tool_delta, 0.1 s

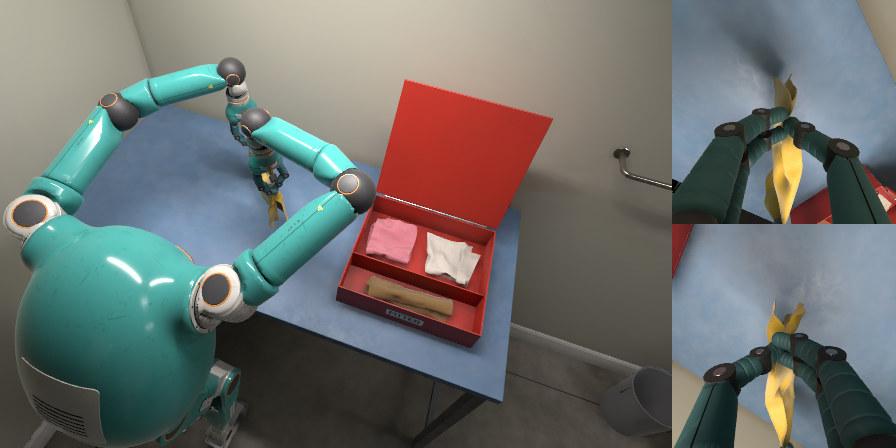R -114 869 776, 10 99 5, -90 11 -43, 0, tips 0 -9 144, 12 -4 144, -12 -1 146. L -201 868 969, 10 99 4, 90 -10 41, 0, tips 0 7 145, 12 -4 147, -12 -3 147. Base. Camera 1053, 6 79 61, 100 -7 0

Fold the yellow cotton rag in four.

R500500500t500511494i500494497m500489494 L500500500t500485493i500512494m500512494 B500500500
